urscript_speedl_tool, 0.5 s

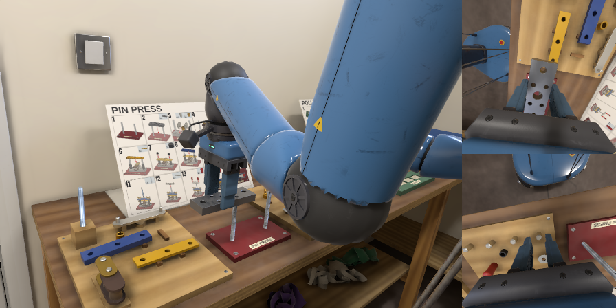R 227 344 699, 0 100 0, -79 0 -61, 27. L -4 265 561, 0 100 -1, -61 0 79, 44. Base. Camera 1204, 2 30 96, 100 -7 0

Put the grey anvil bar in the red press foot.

speedl(in_tool([0.000, 0.000, 0.000, 0.00, 0.00, 0.00]), a=5) # right
rq_move(181) # right
speedl(in_tool([-0.175, 0.025, 0.018, -0.01, 0.01, 0.00]), a=5) # left
rq_move(163) # left
set_base([0.000, 0.000, 0.000])
